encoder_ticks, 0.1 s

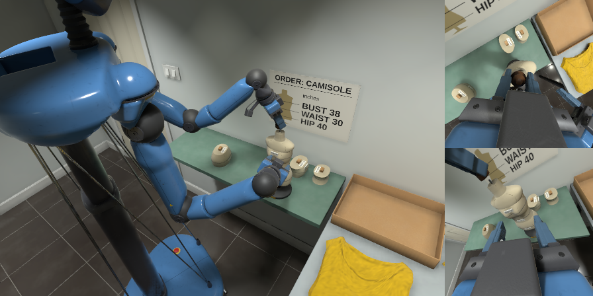R joints 41 1 122 63 -94 -33, 489 -309 1096, 73 55 -41, 43 -83 -35, 62. L joints -42 50 79 -9 -106 18, 596 -195 1180, 40 -14 -91, -33 -94 0, 32. Torso joints 747. Base. Camera -30 -875 1778, 36 70 -61, 84 -53 -10
2516,2054,3439,2768,981,1676,62,1575,2622,2949,1940,840,2252,32,747,0,0,2048

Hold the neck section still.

2513,2041,3394,2866,1043,1513,62,1569,2623,2939,1939,849,2259,20,747,0,0,2048
